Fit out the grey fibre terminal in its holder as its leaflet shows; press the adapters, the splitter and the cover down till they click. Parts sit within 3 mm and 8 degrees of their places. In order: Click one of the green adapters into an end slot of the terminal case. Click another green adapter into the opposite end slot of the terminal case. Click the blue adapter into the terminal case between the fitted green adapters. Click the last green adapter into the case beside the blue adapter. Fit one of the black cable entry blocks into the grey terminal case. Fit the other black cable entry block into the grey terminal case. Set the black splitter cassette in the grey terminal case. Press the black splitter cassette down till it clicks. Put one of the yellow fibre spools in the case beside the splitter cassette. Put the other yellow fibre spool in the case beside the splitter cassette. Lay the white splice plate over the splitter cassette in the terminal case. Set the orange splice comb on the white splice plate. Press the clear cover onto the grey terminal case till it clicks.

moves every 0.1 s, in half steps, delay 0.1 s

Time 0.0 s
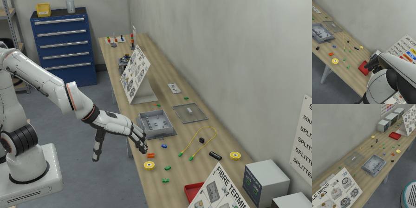C529 R460667465500600500592500538136t521485675i530648677m506649678r482650673l460647646e350590509

hold
B502502499
B507509497
B514518494
B522526491
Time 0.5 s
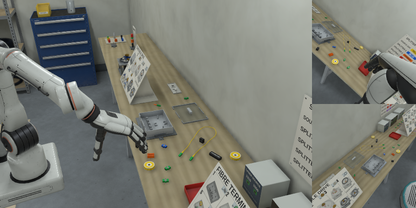C529 R461667467500600500593499538136t521484675i530648677m506649678r482650673l460647646e350590511

B528534488
B533540486
B537544485
B540547484
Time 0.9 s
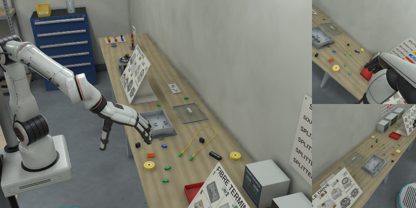C529 R465667480501600500594499535136t521484675i530648677m506649678r482650673l460647646e356590528

B542550483
B542551482
B541549483
B538546484
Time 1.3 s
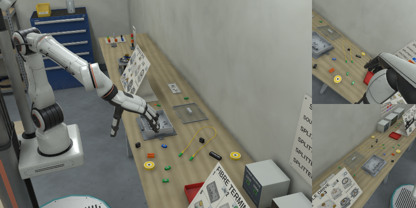C529 R473667503500600500596500529136t521484675i530648677m506649678r482650673l460647646e366590554

R500500500 B534540486
B529535488
B524529490
B517521493
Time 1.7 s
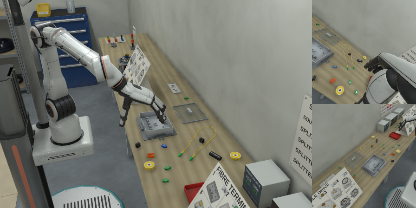C529 R480667519500600500597500525136t521484675i530648677m506649678r482650673l460647646e375590575

B510512496
hold
hold
hold
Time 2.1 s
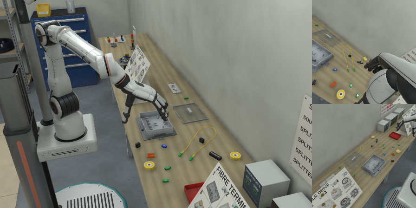C529 R482667523500600499597500524136t521484675i530648677m506649678r482650673l460647646e378590582

hold
hold
R500506500e500508500
R500522500e500522500
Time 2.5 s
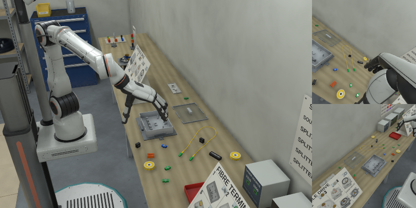C529 R481667522500600500597500524136t521484675i530648677m506649678r482650673l460647646e378590582

R500538502e500536500
R500548502e500542500
R498550500e500542500
R498544500e500540500
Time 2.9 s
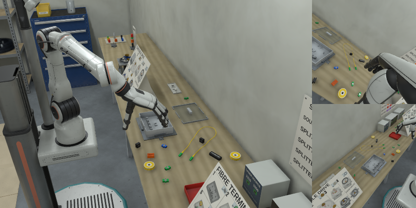C529 R481675523500600500597500524136t521484675i530648677m506649678r482650673l460647646e379597582

R500538502e500540500
R500528502e498540502
R500514500e498528502
hold
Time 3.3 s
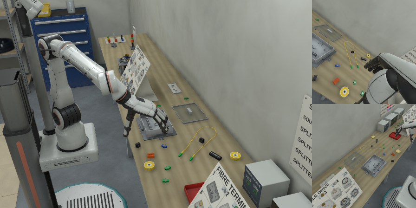C529 R481684523500600500597500524136t521484675i530648677m506649678r482650673l460647646e378606582

hold
hold
hold
hold
Ri499500500m500493500r500499500
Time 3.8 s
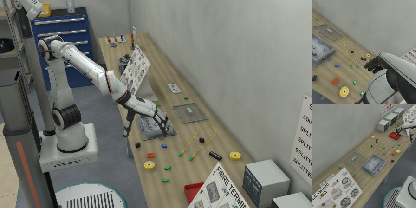C529 R481684522500600500597500524136t521484675i530648677m506649678r482650673l460647646e378607582

Ri496500500m500459494r500474501l501492504
Ri494500500m501425465r501432485l504456509
Ri493500499m503431440r503415443l509417484
Rm504464441r503445429l509423442
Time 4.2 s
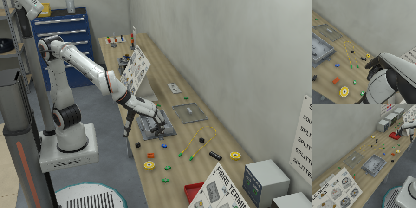C529 R481684522500600500597500524110t521485675i525648677m505582653r483593664l463612655e378607582

Rm502490467r502482446l505464438
Rm500498488r501499479l500496462
Rr500500493l500501491
Rt500502500i500499500l501501494
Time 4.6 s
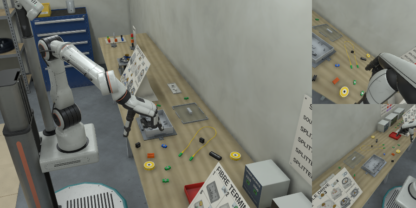C529 R481684522500600500597500524097t521484675i521643678m509562606r486557596l469555589e378607582

R505510494500502502500t500507501i500494500l501501496
R511522487502504504500t500512501i500492500r500500499
R525544474503510508500t500515501i500492499
R536564464503514510500t500513500i500491499
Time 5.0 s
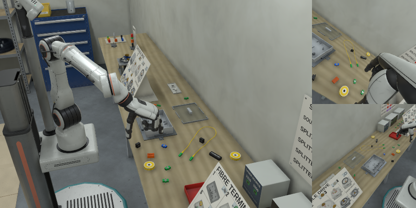C529 R483687520498600501598502522082t522495677i521634679m509562606r486557594l470556585e380607580

R543578456503516510500t500512500i500489500
R545580452503518510500t500512500i500488500
R547580451503518510500t500512500i500488500
R547578451503516510500t500511500i500489500
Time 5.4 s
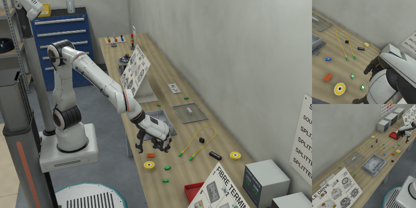C529 R492704511488599506599511510058t522512677i522619678m509562606r486557594l470556585e393609568

R543570450501516510500t500510500i500488500
R541558454501514508500t500510500i500488500
R530538467500510504500t500509500i500488500
R518522480500508500500t500509500i500488500
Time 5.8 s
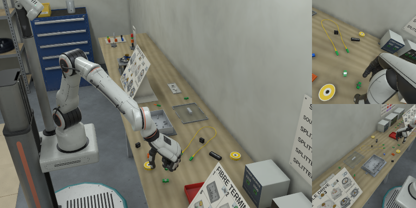C529 R501719501480597511598520500037t522525677i522604678m509562606r486557594l470556585e408615555

R509508491t500510500i500488500
Rt499510500i500487500
Rt500511500i500494500
Rt500511500i500495500
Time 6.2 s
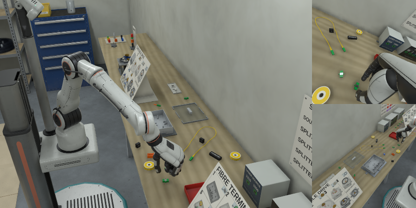C529 R503721499481598511598520497016t521538677i522589679m509562606r486557594l470556585e411617552

Rt500501499i500495499m500500499
Rt499500500i500498500
R498496502t499500500
Rt500506499i500496499m500500499r500501499l500500499
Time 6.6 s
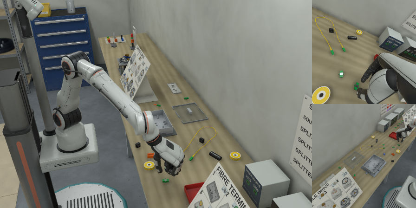C529 R503721499481598511598519497009t521542676i522584678m509562605r486557594l470556585e411617553

R498496502t501502500i500501500m500500501r500501500l501500500
Rt501502500m500500501
Rt500501501
hold
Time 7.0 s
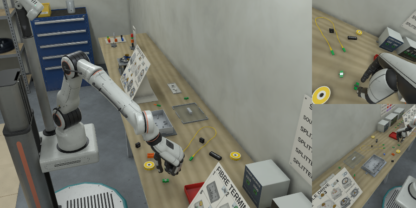C529 R503720499481598511598519497006t522546676i522585678m509562606r486557594l470556584e411617553

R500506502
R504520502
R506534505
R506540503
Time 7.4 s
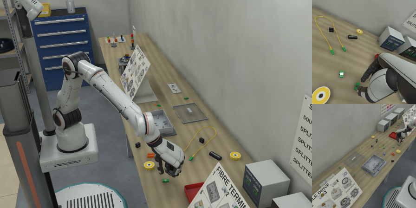C529 R504723499481598511598519497005t521547677i522585678m509562606r486557594l470556585e411618552

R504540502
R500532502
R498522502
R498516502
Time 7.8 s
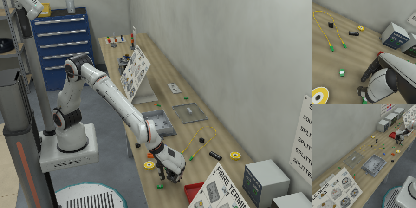C529 R505732499481598511598519497005t521547677i522585678m509562606r486557594l470556585e414620550

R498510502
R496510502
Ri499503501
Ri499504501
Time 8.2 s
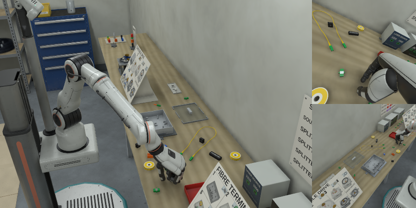C529 R505732499482598511598518497004t521547677i523583677m509562606r486557594l470556585e414620550

Ri499505501
R496502502
R496488502i498506502
R494468499
R491442491i499502500
R480430478500498502500i500498499
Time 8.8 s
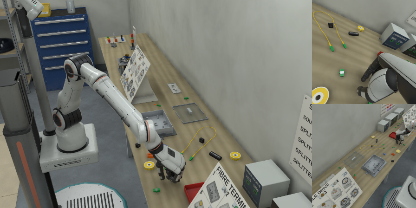C529 R505730499482598511598519497007t521547677i522588679m509562606r486557594l470556585e413619551

R466434458500496502500
R457460445500494500500i500499500
R455500445
R462530456502496502500
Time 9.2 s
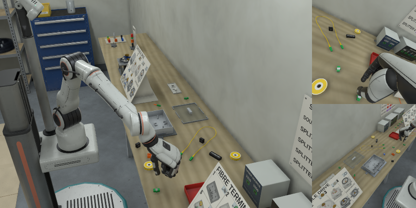C529 R498717491482598509598519500006t521547677i522586678m509562606r486557594l470556585e409617550

R477532471
R487520487
R494508497
hold
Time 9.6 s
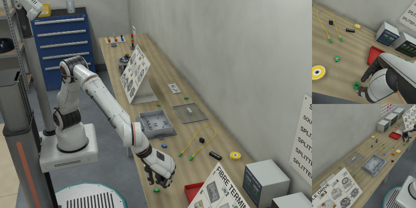C529 R493723484481598510598519502006t521547677i522586678m509562606r486557594l470556585e410620545

hold
R505510507
R509522511
R507530509
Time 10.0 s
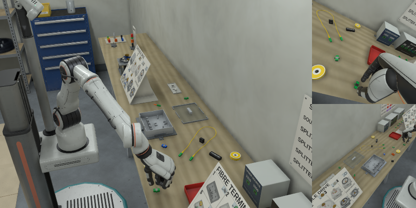C529 R493723484480598510598519502006t521547677i522586678m509562606r486557594l470556585e410620545

R505530507
R502528504
R500520502
R498514502
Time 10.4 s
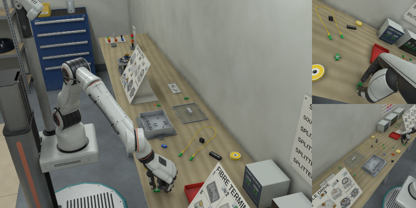C529 R495731485480597510598520502006t521547677i522586678m509562606r486557594l470556585e412621544

R498510502
R496510502
hold
Ri500503500
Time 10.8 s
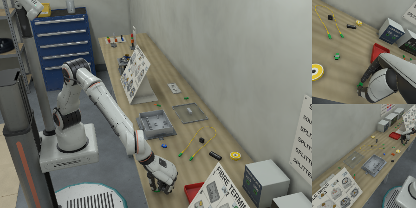C529 R495732485481598510598519501005t521547677i522584678m509562606r486557594l470556585e413622544

hold
Rt500504500i500499501
Rt500506500
Rt500506500i500497501
Rt500507499i500497500
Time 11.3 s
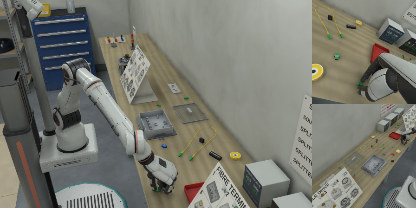C529 R495732485481598510598519501002t522550677i523583679m509562606r486557594l470556585e413622544

Rt500508499i500499499
Rt500508499
Rt500508499
Rt500505498i501495499m500500499r500500499l500500499
Rt500506497i501492498m500499495r500500496l500500497
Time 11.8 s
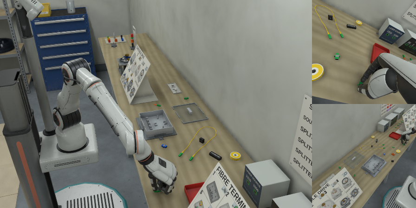C529 R495732485481598510598519501000t522553678i523584678m509562606r486557594l470556585e413622544

Rl500500496
Rm500500495r500500496l501500496
Ri500495499m500500495r500500496l501501496
hold
